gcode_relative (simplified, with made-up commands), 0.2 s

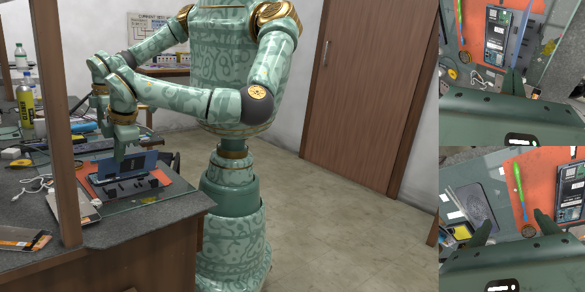R 451 -124 106, 0 1 -100, -2 100 1, 90. L 498 152 118, 1 -34 -94, -2 94 -34, 1. Base. Camera 737 920 450, -55 -76 -35, -82 57 6

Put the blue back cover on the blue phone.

T2 G91 G1 X0.1 Y-8.2 Z-1.2 A-8.4 B0.0 C0.0 S0.0
